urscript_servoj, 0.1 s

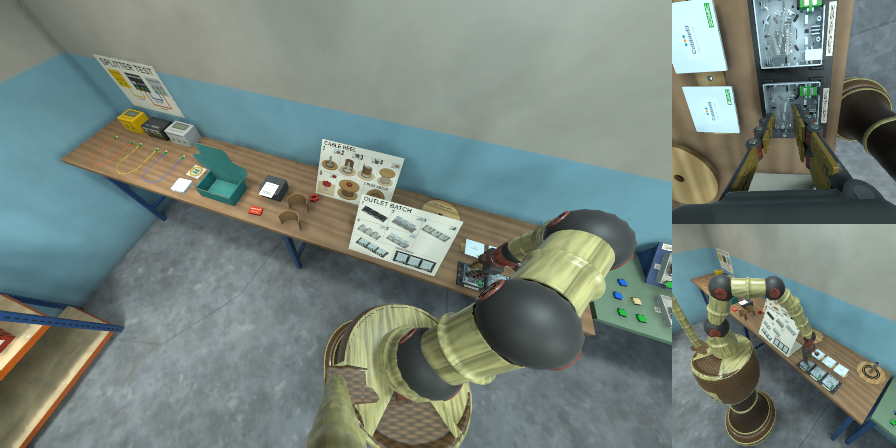R joints 52 23 61 70 8 22 -131, 388 -426 893, 8 -2 -100, -94 32 -9, 30. Torso joints 408. Base. Camera 43 187 1884, 50 2 -87, 3 -100 0
servoj([0.9007, 0.4041, 1.0684, 1.2178, 0.1454, 0.3808, -2.2816])
rq_move(197)
set_torso([0.408])
set_base([0.000, 0.000, 0.0000])

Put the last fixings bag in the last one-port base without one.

rq_move(175)
set_base([0.000, 0.000, -0.0001])
